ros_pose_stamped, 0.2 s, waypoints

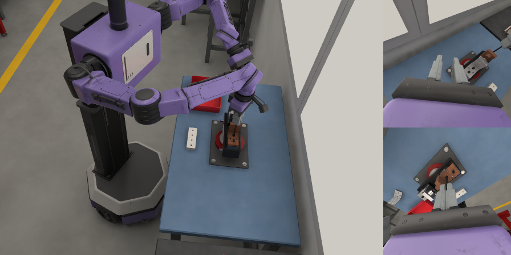R 572 -18 1072, 0 0 -100, -11 -99 0, 4. L 537 205 1080, 76 -29 -58, -36 -93 0, 26. Base. Camera 761 -841 1980, -26 59 -76, 87 48 7
right_pose: {position: {x: 0.5719, y: -0.0180, z: 1.0715}, orientation: {x: 0.999, y: -0.054, z: 0.002, w: 0.001}}
right_gripper: {position: 0.0044}
left_pose: {position: {x: 0.5368, y: 0.2054, z: 1.0802}, orientation: {x: 0.873, y: -0.162, z: 0.452, w: 0.085}}
left_gripper: {position: 0.0256}
base: {forward: 0.0000, left: 0.0000, turn_left: 0.000}

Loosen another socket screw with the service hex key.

right_pose: {position: {x: 0.5725, y: -0.0172, z: 1.0717}, orientation: {x: 0.927, y: -0.375, z: 0.001, w: 0.002}}
right_gripper: {position: 0.0004}
left_pose: {position: {x: 0.5373, y: 0.2053, z: 1.0799}, orientation: {x: 0.874, y: -0.162, z: 0.451, w: 0.085}}
